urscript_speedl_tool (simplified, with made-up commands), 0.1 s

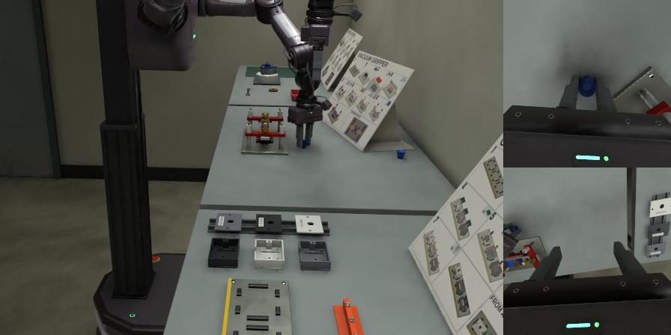R 170 235 1300, 0 100 0, -12 0 -99, 79. L 181 521 1598, 0 100 0, -82 0 -57, 24. Base. Camera 1390, 1 36 93, 100 -2 0

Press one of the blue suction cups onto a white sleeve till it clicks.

right: speedl(in_tool([0.000, 0.000, 0.000, 0.00, 0.00, 0.00]), a=5)
right: rq_move(72)
left: speedl(in_tool([-0.003, 0.002, -0.055, 0.00, 0.00, 0.00]), a=5)
left: rq_move(202)
set_base([0.000, 0.000, 0.00])
